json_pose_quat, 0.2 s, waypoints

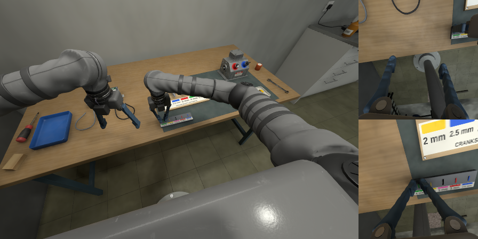R 527 -41 25, 0 -1 -100, 3 -100 1, 10. L 440 135 161, 0 0 -100, -25 -97 0, 124. Camera 91 -19 596, 58 -15 -80, -26 -97 0
{"right": {"position": [0.527, -0.041, 0.025], "rotation": [0.005, 1.000, 0.016, -0.001], "gripper": 0.010}, "left": {"position": [0.440, 0.135, 0.161], "rotation": [0.000, 0.992, -0.124, 0.000], "gripper": 0.124}}

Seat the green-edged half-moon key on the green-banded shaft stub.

{"right": {"position": [0.527, -0.041, 0.024], "gripper": 0.000}}
